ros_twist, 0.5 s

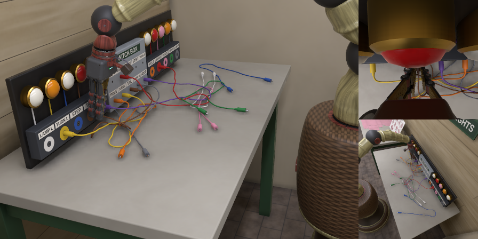R 769 249 874, 24 0 -97, 0 -100 0, 12. Base. Camera 126 1161 1331, 35 -84 -42, -93 -37 -4

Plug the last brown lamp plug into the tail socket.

twist: {linear: {x: 0.001, y: 0.000, z: 0.000}, angular: {x: 0.00, y: 0.00, z: -0.01}}
gripper: {position: 0.030}
cmd_vel: {linear: {x: 0.000, y: 0.000}, angular: {z: 0.000}}
